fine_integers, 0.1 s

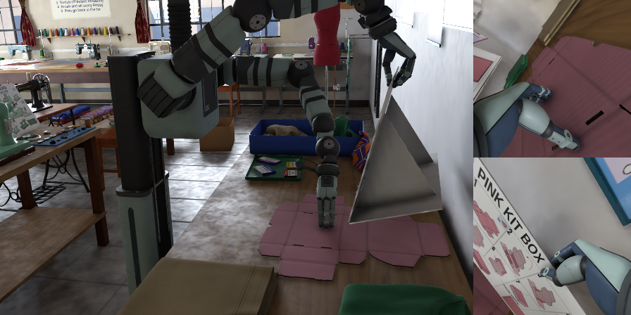R 628 -142 402, -17 -1 -99, 99 2 -17, 0, tips 13 32 104, 17 42 105, 4 41 105, -10 39 102. L 464 -68 12, 0 -3 -100, -8 100 -3, 81, tips 13 12 103, 18 -89 104, 3 -91 104, -11 -90 102. Base. Camera 536 -1314 577, -24 93 -29, 97 23 -4
62841,-14176,40246,-21181,-21514,1879,0,1335,3164,10397,1727,4159,10531,405,4072,10468,-1021,3930,10198,46354,-6763,1228,1197,-31354,469,8060,1276,1159,10277,1773,-8901,10426,320,-9112,10445,-1054,-9011,10210,0,0,0

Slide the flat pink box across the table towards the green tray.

62850,-14147,40308,-21181,-21513,1895,0,1648,6232,8706,1584,2327,9624,420,3507,10128,-995,3734,10085,46268,-5703,413,1256,-31296,251,8060,1344,1283,10240,1773,-8901,10426,317,-8322,10646,-1055,-9013,10209,5,1,0
